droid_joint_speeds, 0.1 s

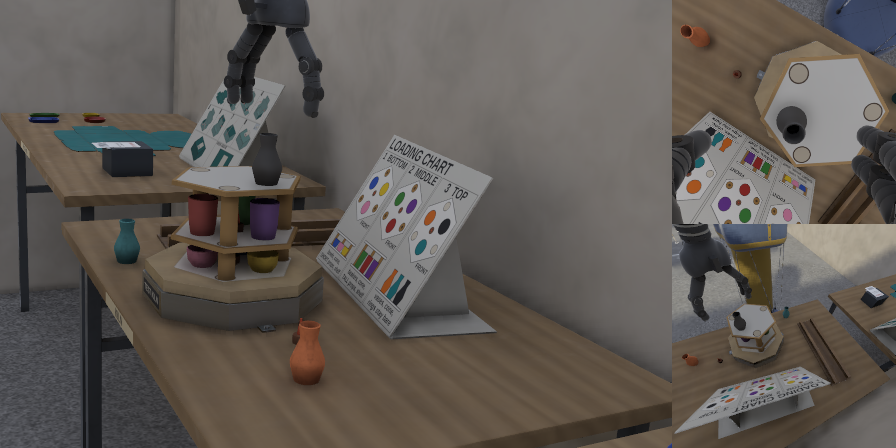R joints 121 48 -121 120 -74 14 44, 661 -287 362, 0 1 -100, -40 91 1, 135, tips 0 -80 177, 15 78 178, -15 78 179. Torso joints 767. Base. Camera 151 -1544 507, 44 86 -25, 90 -43 7

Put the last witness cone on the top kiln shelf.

[0.15, 0.21, -0.27, -0.03, 0.05, -0.02, -0.62, 0.22, 0.000, 0.016, 0.002, 0.000, -0.034, 0.004, 0.000, -0.036, 0.004, 0.004, 0.000, 0.000, 0.00]
